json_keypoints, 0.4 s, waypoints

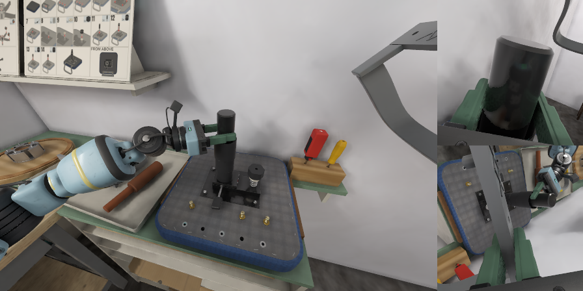R 411 -307 490, 16 64 -75, 18 73 66, 11. L 552 -28 277, 26 -97 1, -97 -26 -1, 49. Base. Head 0 35. Camera 185 0 485, 82 0 -57, 0 -100 0
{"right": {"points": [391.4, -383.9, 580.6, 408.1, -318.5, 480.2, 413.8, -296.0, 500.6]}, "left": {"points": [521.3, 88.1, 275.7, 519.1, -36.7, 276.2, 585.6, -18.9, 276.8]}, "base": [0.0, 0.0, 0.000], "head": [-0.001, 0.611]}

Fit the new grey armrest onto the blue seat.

{"right": {"points": [390.4, -344.5, 547.1, 407.7, -275.4, 450.0, 411.4, -260.8, 463.1]}, "left": {"points": [520.2, 87.4, 277.5, 505.4, -40.8, 276.8, 597.0, -16.3, 277.8]}, "base": [0.2, -0.1, 0.000]}
